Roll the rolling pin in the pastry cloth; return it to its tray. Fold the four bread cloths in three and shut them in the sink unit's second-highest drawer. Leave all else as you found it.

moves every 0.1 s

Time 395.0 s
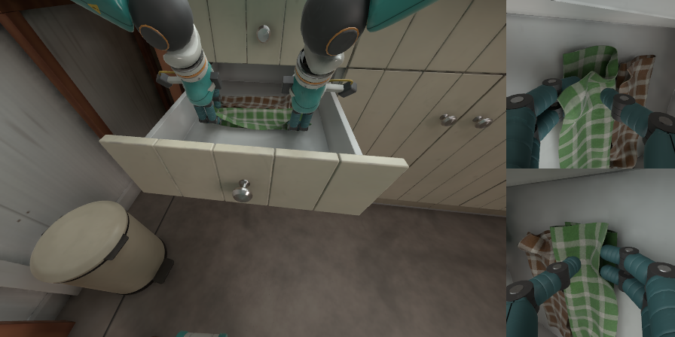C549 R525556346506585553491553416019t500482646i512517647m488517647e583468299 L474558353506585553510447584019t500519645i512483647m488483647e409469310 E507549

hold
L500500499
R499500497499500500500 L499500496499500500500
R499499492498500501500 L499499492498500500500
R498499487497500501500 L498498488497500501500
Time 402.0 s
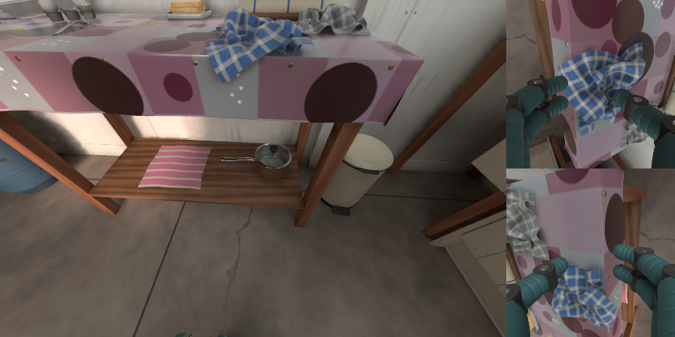C549 R543491326506587549490550414046t500468646i512531647m488531647e611427278 L478491334506586550510450586046t500532645i512469647m488469647e402429303 E507549

B494499517
B496499510
hold
hold
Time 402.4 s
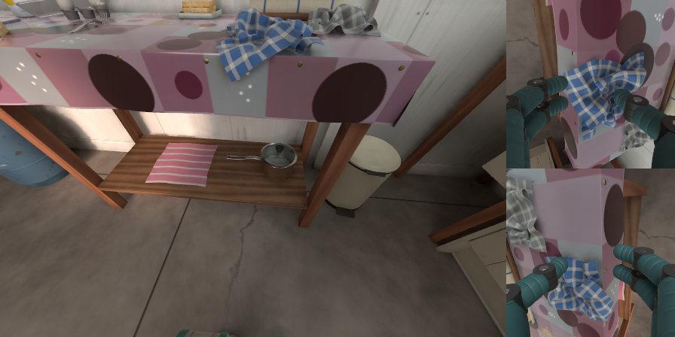C549 R543491326506587549490550414046t500468646i512531647m488531647e611427278 L478491334506586550510450586046t500532645i512469647m488469647e402429303 E507549

hold
hold
hold
E500497
E495479
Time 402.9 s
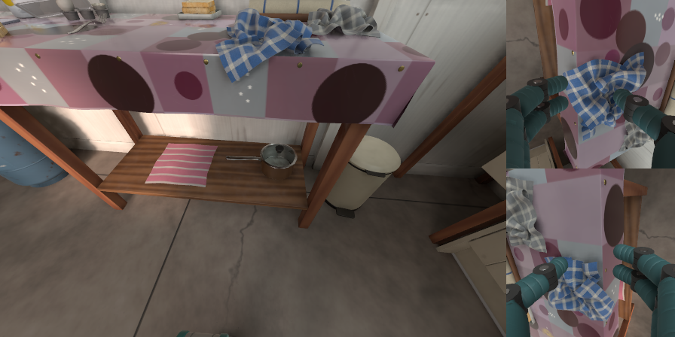C548 R543491326505587549490550414046t500468646i512531647m488531647e611427278 L478491334505586550510450586046t500532645i512469647m488469647e402429303 E507548

E488449
E480419
E477404
E479411
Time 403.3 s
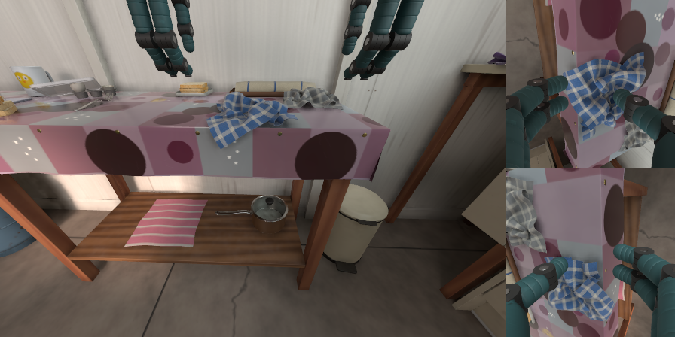C532 R536497326502587550496550413046t500468646i512531647m488531647e607433282 L472497329502586550504450586046t500532645i512469647m488469647e397434293 E503532

E485439
hold
hold
hold
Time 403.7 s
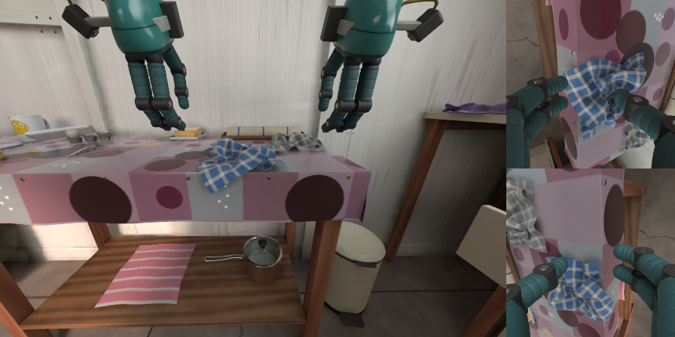C520 R531501327500587550500550413046t500468646i512531647m488531647e604437287 L466501327500586550500450586046t500532645i512469647m488469647e394439287 E500520

hold
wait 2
R496504501502500500500t500498500i500502500m500502500 L501503499501499500500t500502500i500497500m500497500
R491510503504500500500t500497500i500503500m500503500 L501506499502498500500t500503500
R485517506505499500500 L501510498504497500500m500497500
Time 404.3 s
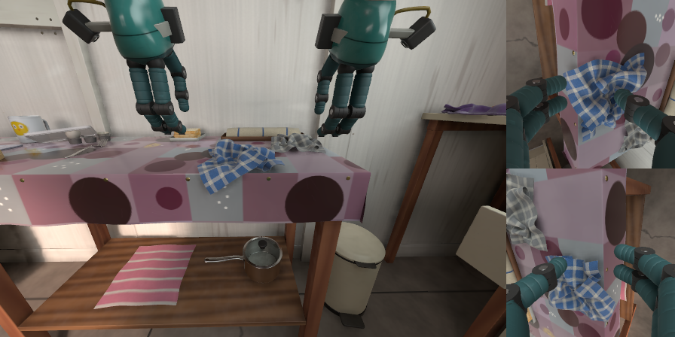C520 R529503328500585552500552415048t500467646i512532647m488532647e602439289 L467503327499586552499448586049t500533645i512468647m488468647e395440288 E500520

R481521508507499500500 L502512497505496500500
R478523508509499500500 L503513497505496500500
R478524508509499500500 L503514497506496500500
R480523508508499500500 L503516497506496500500
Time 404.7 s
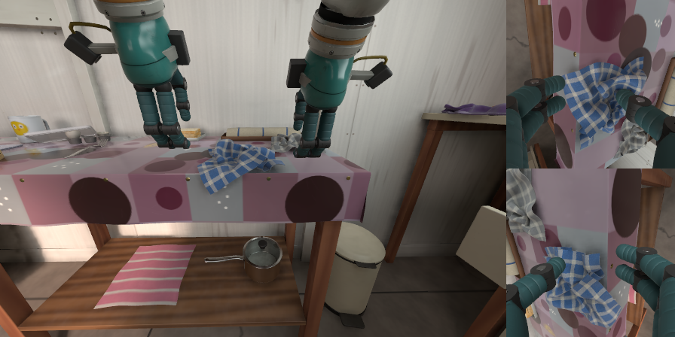C520 R520513332499579562502562422051t500465646i512533647m488533647e593446297 L468508325495581558494442581051t500535645i512467647m488466647e398443291 E500520

R482522508508499500500 L504516498506496500500
R486521508507500501500 L505518499506496501500e516510513
R490520508506500501500 L505520501507496501500
R492518508506500500500 L505521502507496501500
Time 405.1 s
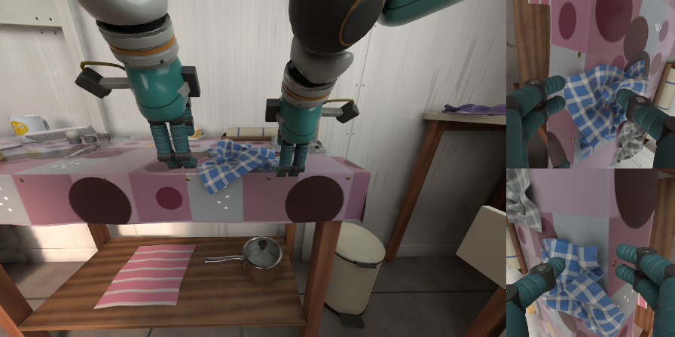C520 R514522336498572570501570428051t500465646i512533647m488533647e584454302 L469516325491575565489434574051t500535645i512467647m488466647e405449297 E500520

R492517507505500500500 L505520501506496501500
R494513505504500500500e490510504 L504516501505496501500
R496509503e493504503 L503511501
R498505501501500500500 L502505500502499500500
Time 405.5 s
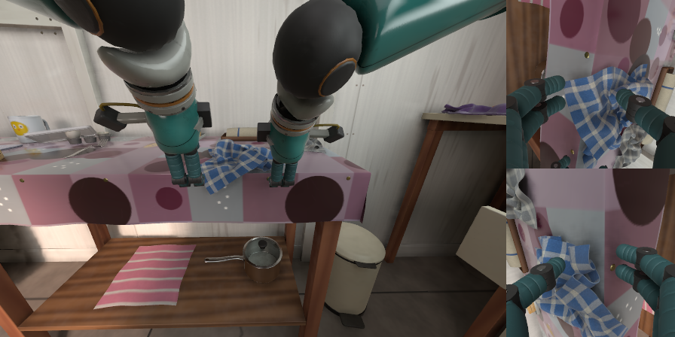C520 R511528338499567574501574433051t500465646i512533647m488533647e580459304 L471523326486570570486429569051t500535645i512467647m488466647e411456301 E500520

L500502500
hold
L500500500
hold
R502501500
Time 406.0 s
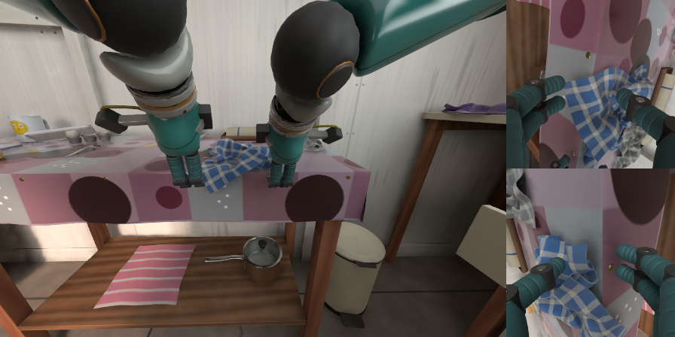C520 R511528338499567574501574433051t500465646i512533647m488533647e579459305 L471523326486569571486428568051t500535645i512467647m488466647e412456301 E500520

R503503499
R505505498
R506507497
R505509497
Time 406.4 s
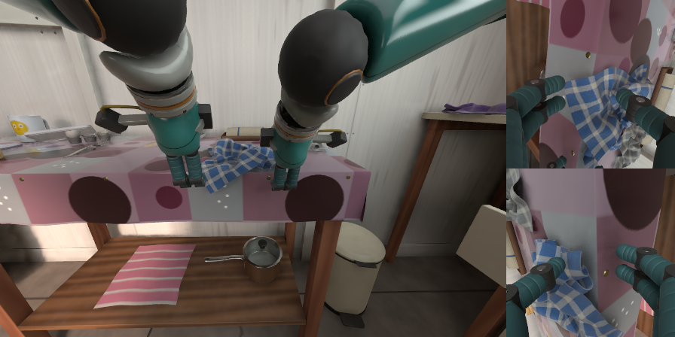C520 R513530338499567574502574433051t500465646i512533647m488533647e581460304 L471523326486569571486428568051t500535645i512467647m488466647e412456301 E500520

R503509499
R501507500
R500505500500499500500
R500503500
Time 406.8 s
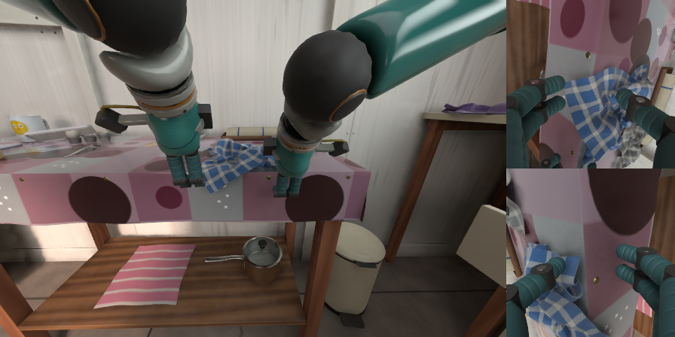C520 R514533337498567574502574433051t500465646i512533647m488533647e581462304 L471523326486569571486428568051t500535645i512467647m488466647e412456301 E500520

hold
hold
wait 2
R500502500
R500503500
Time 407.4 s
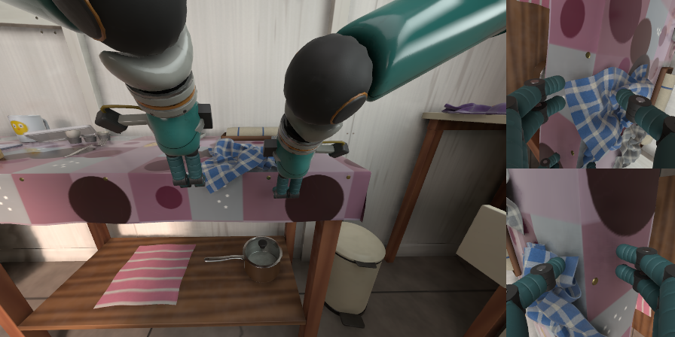C520 R514533337498567574502574433051t500465646i512533647m488533647e582462304 L471523326486569571486428568051t500535645i512467647m488466647e412456301 E500520

R500503500
R500503500
R500503499
R500503499
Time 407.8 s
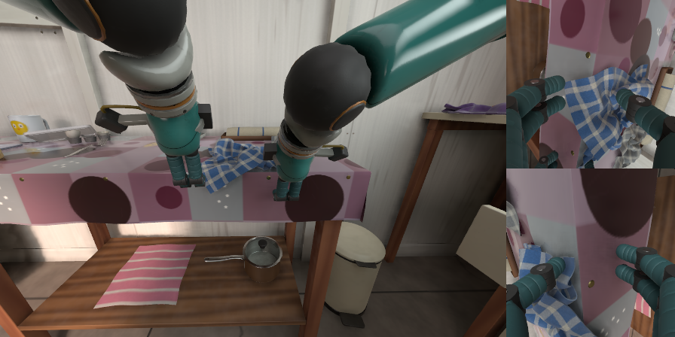C520 R514535337498567574502574433051t500465646i512533647m488533647e581463304 L471523326486569571486428568051t500535645i512467647m488466647e412456301 E500520

R500503500
R500503500
R500503500
R500500500
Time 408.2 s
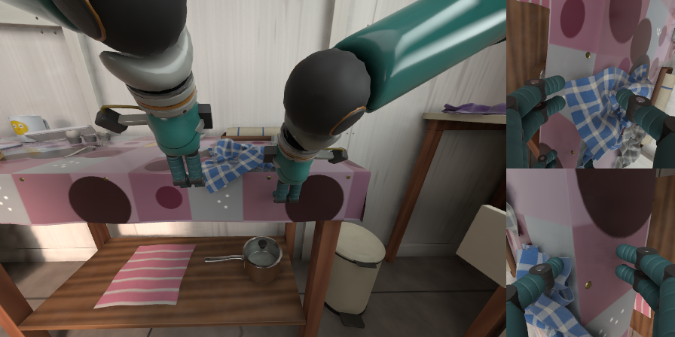C520 R514536337498567574502574433052t500464646i512533647m488533647e581464304 L471523326486569571486428568051t500535645i512467647m488466647e412456301 E500520

hold
Rt500502499
hold
Rt500502499
Rt500502500
R502500500t500502500
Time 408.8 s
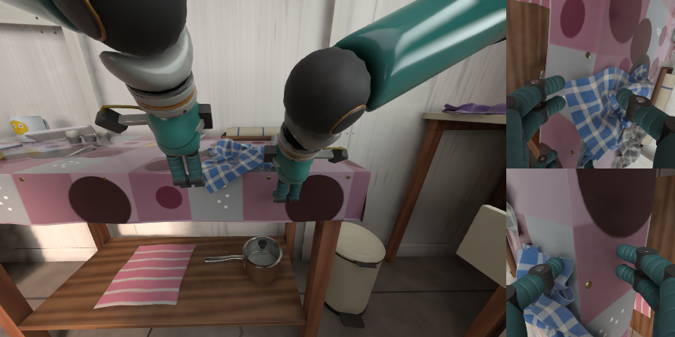C520 R514536337498567574502574433052t500464645i512533647m488533647e581464304 L471523326486569571486428568051t500535645i512467647m488466647e412456301 E500520

R506500499
R509500498t500502500
R510501499
R510501499
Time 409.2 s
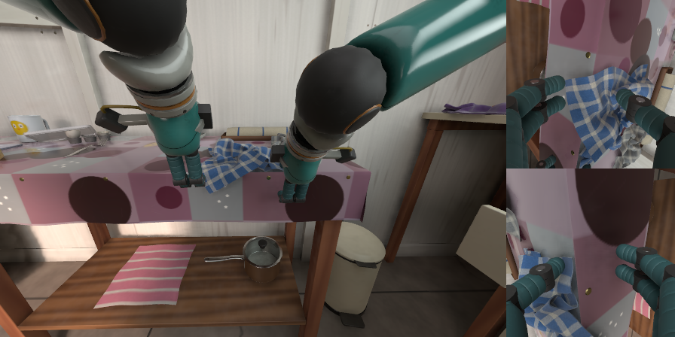C520 R517535337498567574502574433051t500465645i512533647m488533647e584463303 L471523326486569571486428568051t500535645i512467647m488466647e412456301 E500520

R511500498
R511500498
R510501498
R509501498
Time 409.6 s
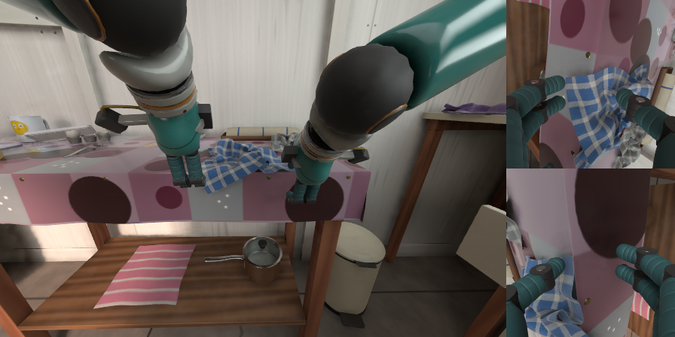C520 R522535336498567574502574433051t500465645i512533647m488533647e589463302 L471523326486569571486428568051t500535645i512467647m488466647e412456301 E500520

hold
hold
hold
R500499501
R500497501500501501500
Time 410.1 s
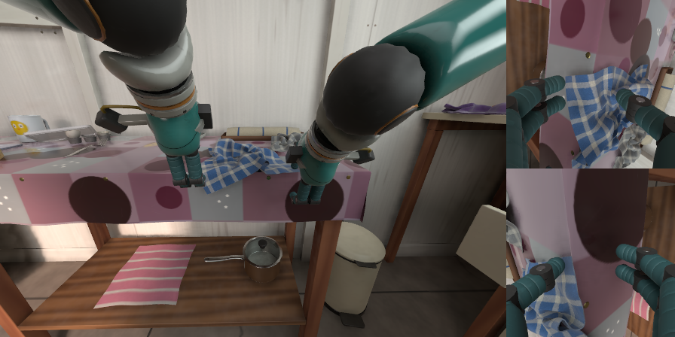C520 R523535336498567574502574433051t500465645i512533647m488533647e590462301 L471523326486569571486428568051t500535645i512467647m488466647e412456301 E500520

R499494501
R497492501t500500501
R495494502t500499500
R493496503
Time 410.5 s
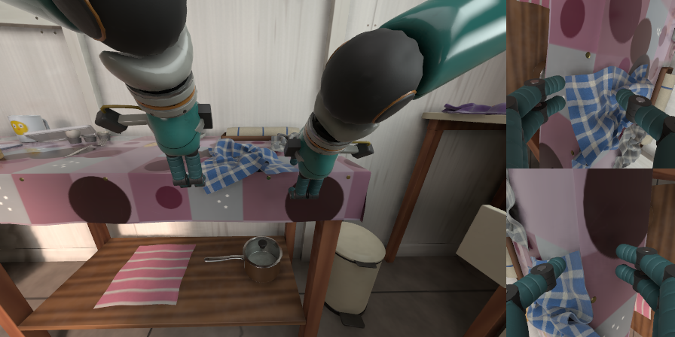C520 R522533336498567574501574433050t500466646i512533647m488533647e589461301 L471523326486569571486428568051t500535645i512467647m488466647e412456301 E500520

R492498504
R492499505
R493500504
R495500502
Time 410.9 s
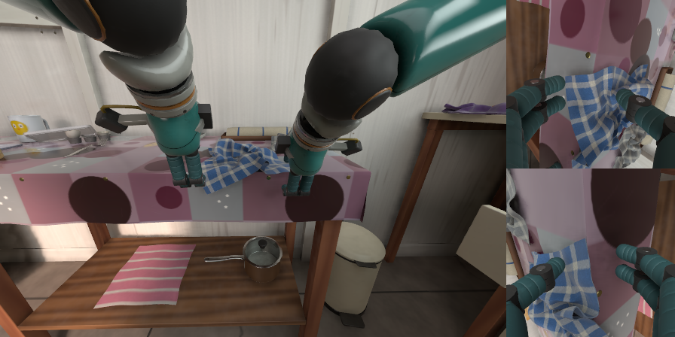C520 R518532338498567574501574433051t500465645i512533647m488533647e587461302 L471523326486569571486428568051t500535645i512467647m488466647e412456301 E500520

hold
hold
hold
R500501500
R500502500500500499500
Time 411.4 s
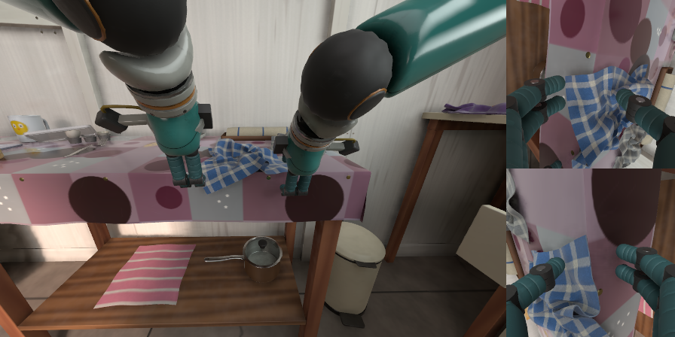C520 R518532338498567574501574433051t500465645i512533647m488533647e586461303 L471523326486569571486428568051t500535645i512467647m488466647e412456301 E500520

R500503500
hold
R500501499
R500501499
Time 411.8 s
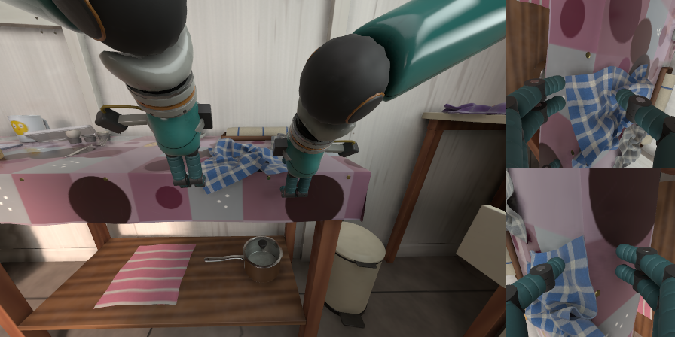C520 R518533338499567574502574433051t500465645i512533647m488533647e586462303 L471523326486569571486428568051t500535645i512467647m488466647e412456301 E500520

hold
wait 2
R500501500
R500502500
R500503500
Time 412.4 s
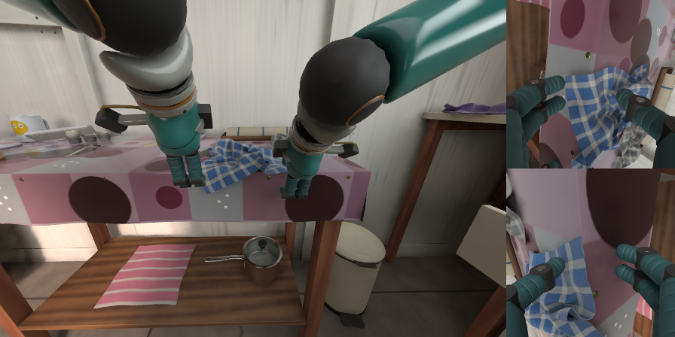C520 R518534338499567574502574433051t500465645i512533647m488533647e585462303 L471523326486569571486428568051t500535645i512467647m488466647e412456301 E500520

R500503500
R500503500
R500503500
R500503500
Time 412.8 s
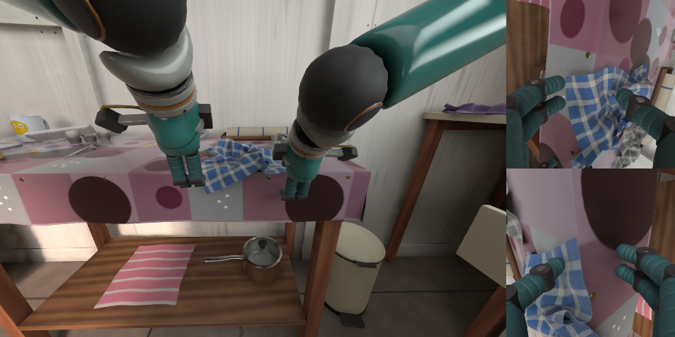C520 R518535338499567574502574433051t500465645i512533647m488533647e585463303 L471523326486569571486428568051t500535645i512467647m488466647e412456301 E500520

R501503500
R501503500
R500500500
hold
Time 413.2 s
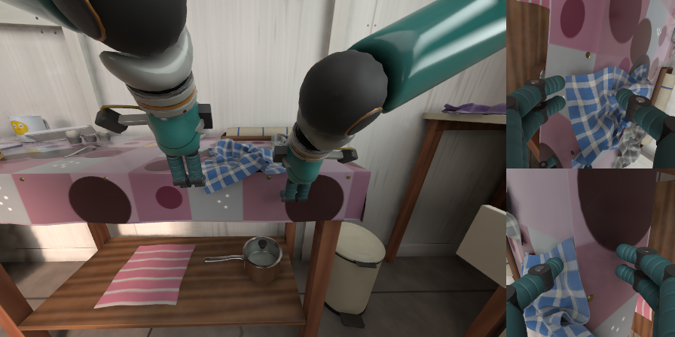C520 R518536338499567575502575433053t500464645i512533647m488533647e585464303 L471523326486569571486428568051t500535645i512467647m488466647e412456301 E500520

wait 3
Rt500502501
hold
R501500497t500502500
R501501494
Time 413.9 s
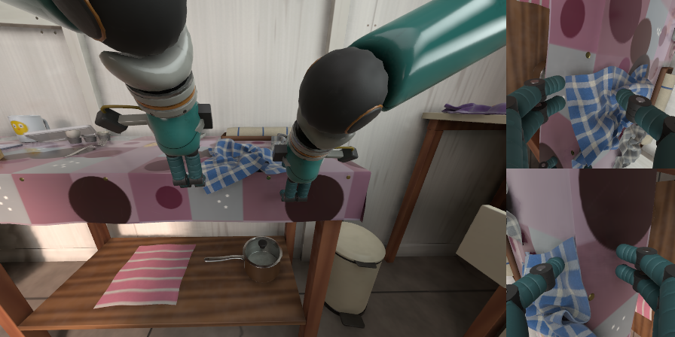C520 R518535337499567574501574433052t500465646i512533647m488533647e585464303 L471523326486569571486428568051t500535645i512467647m488466647e412456301 E500520

R501501492
R501501491
R501501491
R501500492
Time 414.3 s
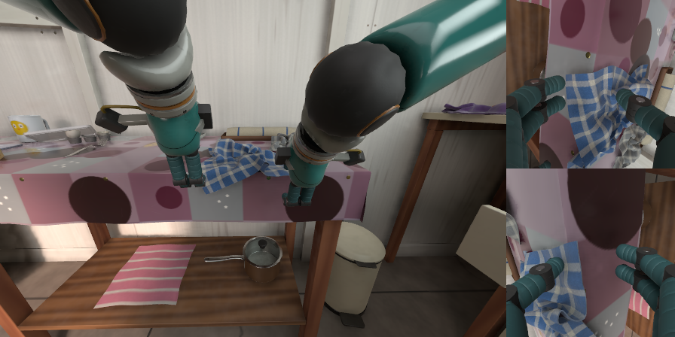C520 R519535334499567574502574433052t500464646i512533647m488533647e585464303 L471523326486569571486428568051t500535645i512467647m488466647e412456301 E500520

R501500495
R500500498t500503500
hold
hold
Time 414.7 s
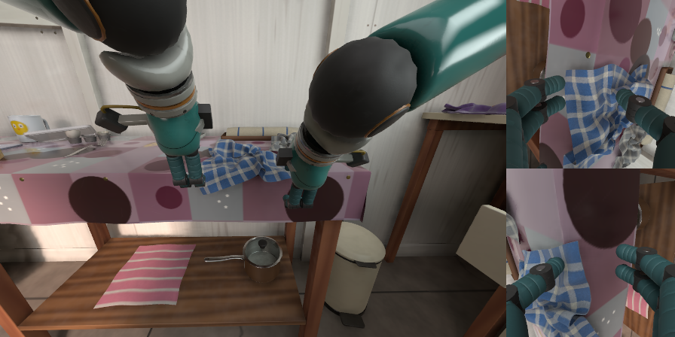C520 R519535332499567574502574433051t500465646i512533647m488533647e585464303 L471523326486569571486428568051t500535645i512467647m488466647e412456301 E500520

Rt500504499i500499500m500499500
R500500501t500506500i500495500m500495500
R500499502
R500498502i500495500m500495500
R500498502t500500499i500495500m500495500
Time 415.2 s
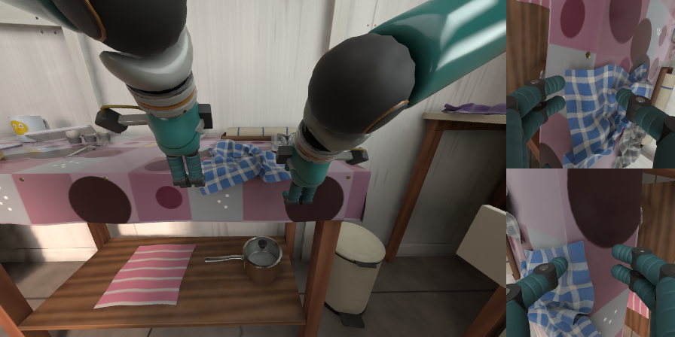C520 R519535333499567574502574433043t500468646i512528647m488528647e586464303 L471523326486569571486428568051t500535645i512467647m488466647e412456301 E500520

R500498502i500495500m500495500
R500497502t500498500i500495500m500495500
R500497502i500495500m500495500
R500497502i500495500m500495500
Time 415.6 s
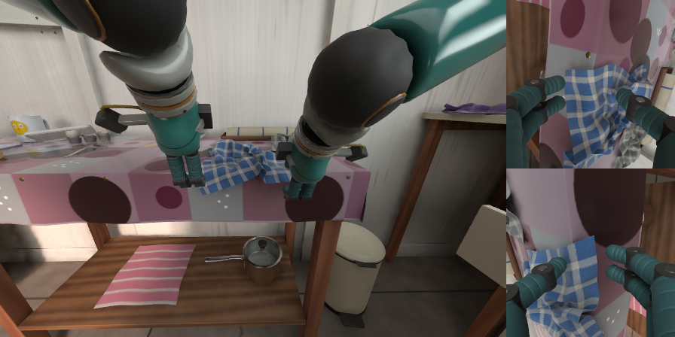C520 R519533334499567574502574433039t500467646i512522647m488523647e586463303 L471523326486569571486428568051t500535645i512467647m488466647e412456301 E500520

R500498502i500495500m500495500
R500498502i500495500m500495500
R500497502i500495500m500495500
R500497502i500495500m500495500
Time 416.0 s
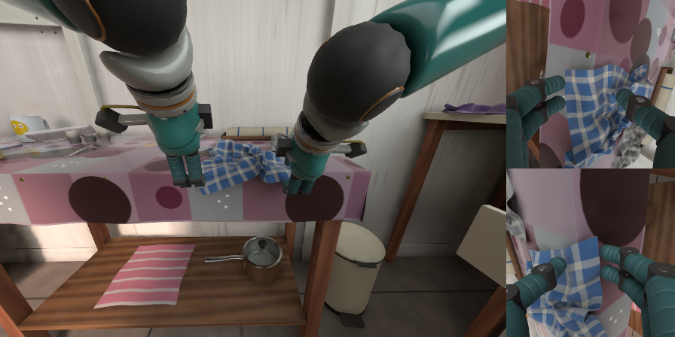C520 R519533334499567574502574433034t500466646i512517647m488518647e586462303 L471523326486569571486428568051t500535645i512467647m488466647e412456301 E500520

R500497502i500495500m500495500
R500497502i500494500m500495500
R500497502i500494500m500495500
R500497502i500494500m500494500
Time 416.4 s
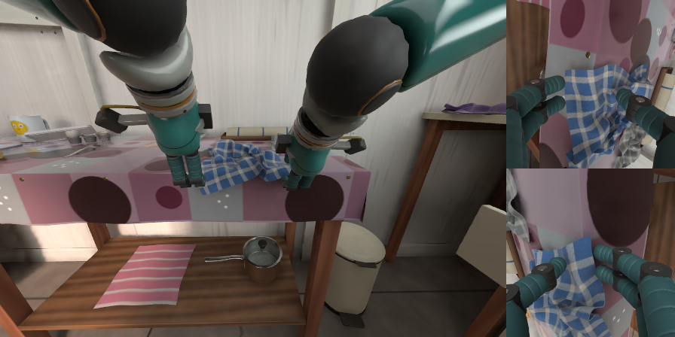C520 R519531335499567574502574433027t500466646i512510647m488511647e587461303 L471523326486569571486428568051t500535645i512467647m488466647e412456301 E500520

R500498502i500494500m500494500
R500498502i500494500m500494500
R500498502i500494500m500494500
R500497501i500494500m500494500
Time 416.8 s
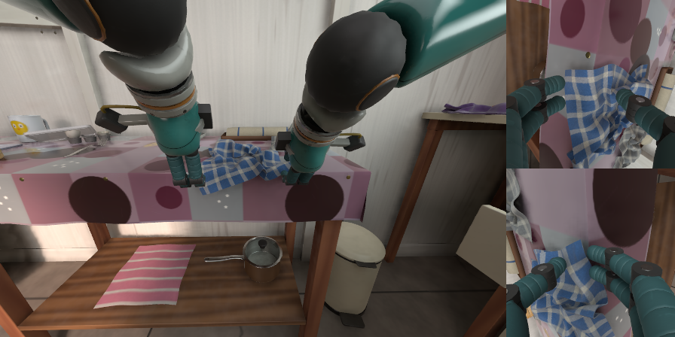C520 R519530336499567574502574433021t500466646i512504647m488505647e587460302 L471523326486569571486428568051t500535645i512467647m488466647e412456301 E500520

R500498501t500507499i500495498m500495498
Rt500509498i500495497m500494497
Ri500495497
Ri500495498m500495498
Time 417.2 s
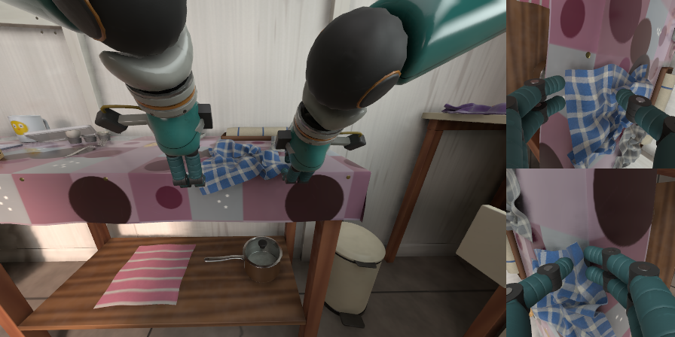C520 R519530336499567574502574433009t500474644i512502646m488501645e587460302 L471523326486569571486428568051t500535645i512467647m488466647e412456301 E500520

Rt500502500
hold
Rm500499500
R500500501t500498501i500503500m500507502
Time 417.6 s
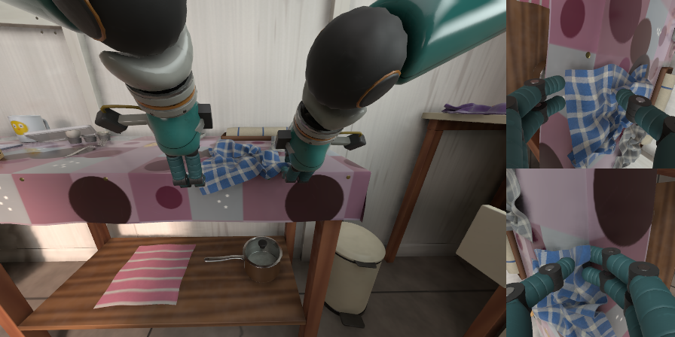C520 R519530336499567574501574433007t500476644i512502646m488498645e587460302 L471523326486569571486428568051t500535645i512467647m488466647e412456302 E500520

Rt500493501i500519501m500523503
R500500499t500490501i500525501m500531502
R500501497i500528500m500526500
Rt500495500m500518499
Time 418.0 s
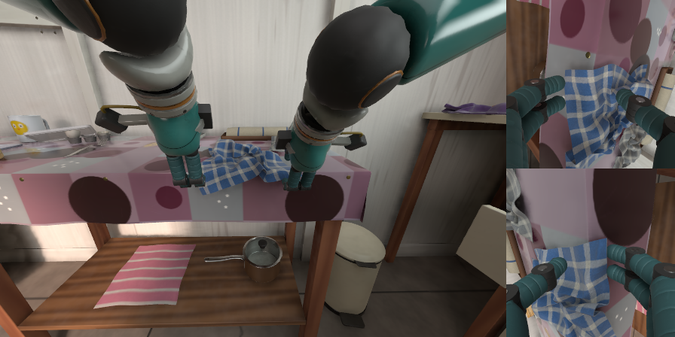C520 R519530335499567574502574433043t500467645i512527647m488527647e587460302 L471523326486569571486428568051t500535645i512467647m488466647e412456301 E500520

hold
R500500501t500499500m500505500
R500500503i500502500
R500500504
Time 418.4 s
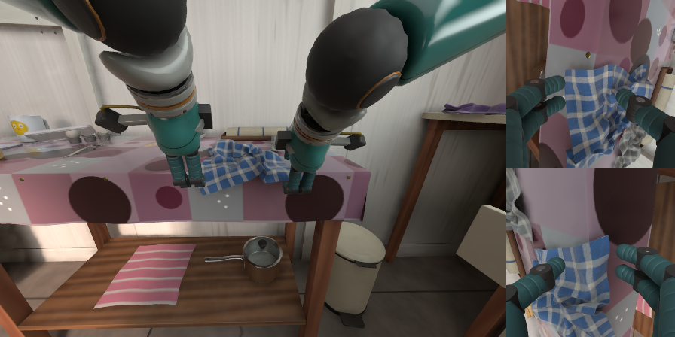C520 R519530336499567574502574433051t500465645i512534647m488533646e587460302 L471523326486569571486428568051t500535645i512467647m488466647e412456301 E500520

R500500503
R500501503
R499501503
R499501503
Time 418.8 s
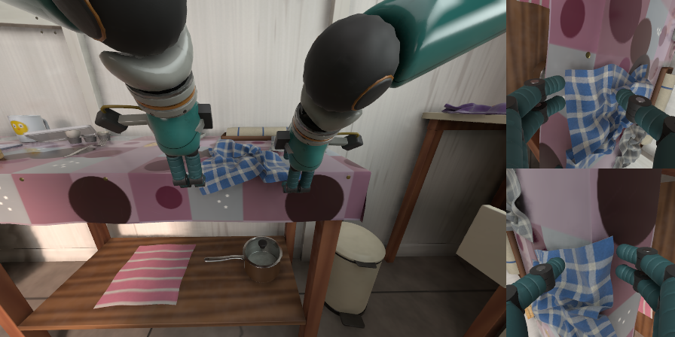C520 R518530337499567574502574433051t500465645i512534647m488533647e587460302 L471523326486569571486428568051t500535645i512467647m488466647e412456301 E500520

R500500503
R500500502
R500500502
hold
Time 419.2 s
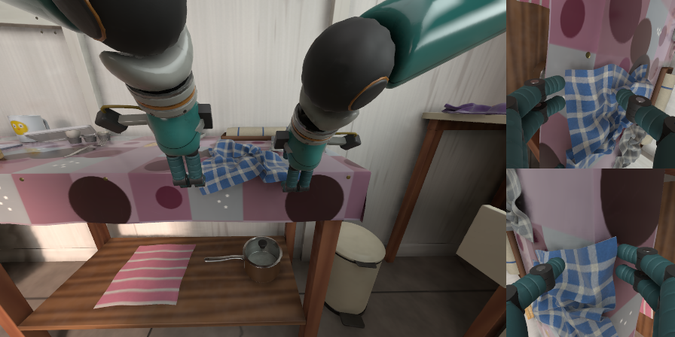C520 R518530338499567574502574433051t500465645i512534647m488533647e587460302 L471523326486569571486428568051t500535645i512467647m488466647e412456301 E500520

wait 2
Rt500505500i500495500m500495500
R501499501
Rt500505500i500495500m500495500
Rt500505500i500495500m500495500
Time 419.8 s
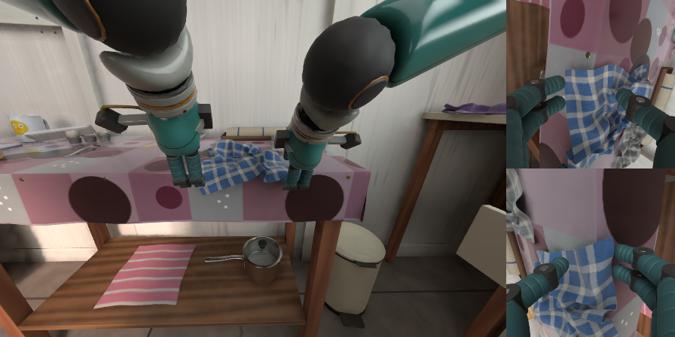C520 R519530339499567574502574433043t500470645i512530647m488529647e587460302 L471523326486569571486428568051t500535645i512467647m488466647e412456301 E500520

R500499501t500505500i500495500m500495500
Rt500505500i500495500m500495500
R500498500t500505500i500495500m500495500
R500498499t500505500i500495500m500495500
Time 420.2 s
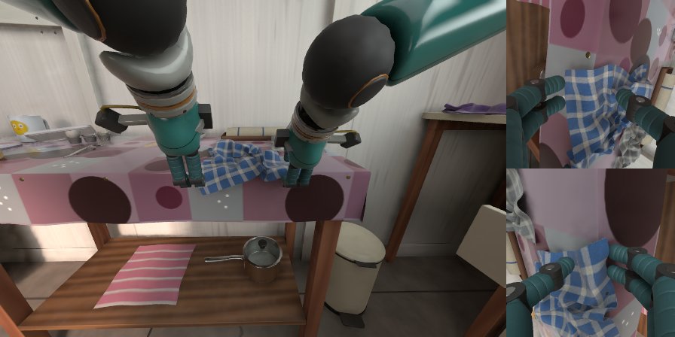C520 R519529339499567574502574433031t500475645i512524647m488524647e587460302 L471523326486569571486428568051t500535645i512467647m488466647e412456301 E500520

R500498498t500505500i500495500m500495500
R500499498t500505500i500495500m500495500
R500499498t500505500i500495500m500495500
R500498498t500505500i500495500m500495500
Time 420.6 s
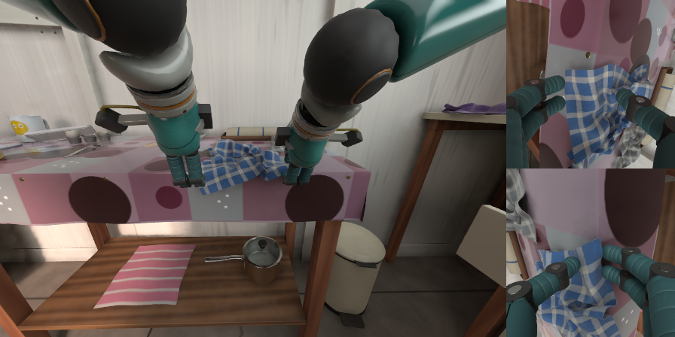C520 R519529338499567574502574433021t500481645i512519647m488519647e587459302 L471523326486569571486428568051t500535645i512467647m488466647e412456301 E500520

R500498498t500505500i500495500m500495500
R500498497t500505500i500495500m500495500
R500499497t500505500i500495500m500495500
R500499498t500505500i500495500m500495500
